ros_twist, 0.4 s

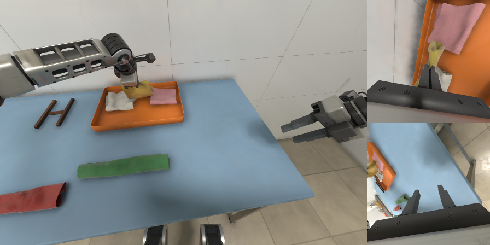R 364 -314 114, 19 54 -82, -28 -77 -57, 46. L 633 199 109, 54 8 -84, -83 -13 -54, 3. Base. Head 0 49. Camera 118 0 442, 66 0 -75, 0 -100 0

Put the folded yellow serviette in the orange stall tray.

right_twist: {linear: {x: 0.000, y: 0.000, z: 0.000}, angular: {x: 0.00, y: 0.00, z: 0.00}}
right_gripper: {position: 0.046}
left_twist: {linear: {x: -0.049, y: -0.008, z: -0.052}, angular: {x: 0.00, y: 0.00, z: 0.00}}
left_gripper: {position: 0.005}
cmd_vel: {linear: {x: 0.000, y: 0.000}, angular: {z: 0.000}}
head: {pan: 0.00, tilt: 0.00}
